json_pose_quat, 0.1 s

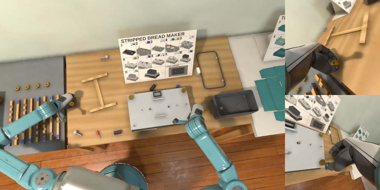R 560 -305 164, -1 0 -100, 97 -22 0, 34, tips 15 22 124, 24 72 126, 6 71 125. L 484 366 29, 0 0 -100, -99 12 0, 17, tips 16 -31 124, 24 -62 126, 6 -64 126. Base. Camera 268 -124 1195, 31 8 -95, 26 -97 0
{"right": {"position": [0.560, -0.305, 0.164], "rotation": [0.000, -0.782, -0.623, 0.003], "gripper": 0.034, "thumb": [0.015, 0.022, 0.124], "index": [0.024, 0.072, 0.126], "middle": [0.006, 0.071, 0.125]}, "left": {"position": [0.484, 0.366, 0.029], "rotation": [0.001, 0.664, -0.748, -0.002], "gripper": 0.017, "thumb": [0.016, -0.031, 0.124], "index": [0.024, -0.062, 0.126], "middle": [0.006, -0.064, 0.126]}, "base": [0.000, 0.000, 0.000]}

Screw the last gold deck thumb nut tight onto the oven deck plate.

{"right": {"gripper": 0.035}, "left": {"position": [0.482, 0.334, 0.052], "rotation": [0.001, 0.664, -0.748, -0.001], "gripper": 0.002, "thumb": [0.017, -0.042, 0.121], "index": [0.023, -0.056, 0.124], "middle": [0.006, -0.058, 0.123]}, "base": [0.000, 0.000, 0.001]}
